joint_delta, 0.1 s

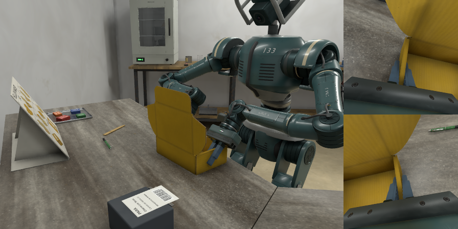R joints 58 41 -84 124 18 -83 82, 465 -115 43, 70 3 -72, 5 -100 0, 10. L joints 59 36 -88 124 16 -90 91, 451 105 34, 70 3 -71, 5 -100 1, 9. Torso joints 453. Base. Camera 1037 750 466, -54 -79 -30, -82 57 -1

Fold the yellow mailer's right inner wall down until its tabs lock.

R482500487485469516512499 L496500494501484505504491 T499 B500500500
